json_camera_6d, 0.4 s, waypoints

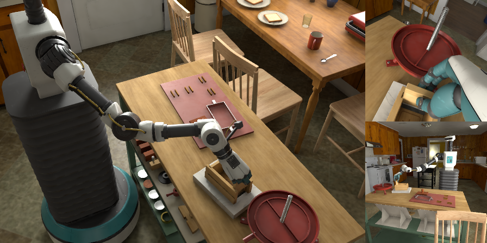R 222 205 1373, 25 55 80, 58 57 -58, 8, tips 15 33 125, 24 56 125, 7 57 126, -10 42 57, -22 41 53. Base. Camera 1244, 1 -72 -69
{"arm": {"position": [0.222, 0.205, 1.373], "rotation": [0.774, -0.607, 0.178, 0.581, 0.572, -0.578], "gripper": 0.008, "thumb": [0.015, 0.033, 0.125], "index": [0.024, 0.056, 0.125], "middle": [0.007, 0.057, 0.126], "ring": [-0.010, 0.042, 0.057], "little": [-0.022, 0.041, 0.053]}, "base": [0.000, 0.000, 0.000]}

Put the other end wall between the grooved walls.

{"arm": {"position": [0.222, 0.229, 1.398], "rotation": [0.775, -0.607, 0.177, 0.581, 0.572, -0.579], "gripper": 0.000, "thumb": [0.016, 0.042, 0.122], "index": [0.023, 0.052, 0.124], "middle": [0.006, 0.052, 0.124], "ring": [-0.010, 0.041, 0.057], "little": [-0.021, 0.040, 0.054]}, "base": [0.000, 0.000, -0.001]}
